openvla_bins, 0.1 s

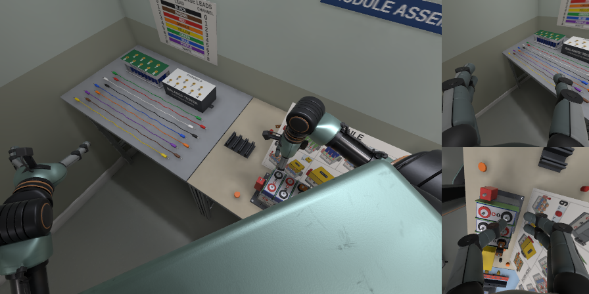R 202 45 675, 0 51 86, 29 -82 49, 27, tips 0 -23 145, 12 22 146, -12 22 146. L -446 7 523, -40 -53 75, 91 -15 38, 126, tips 0 75 145, 12 -74 147, -12 -74 147. Base. Camera 801, 0 -51 -86

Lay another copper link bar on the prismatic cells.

128 128 128 128 128 128 56 128 128 128 128 128 128 128 128 128 128 128 128 128 128 128 255 128 128 128 128 128 128 128 128 128 140 131 139
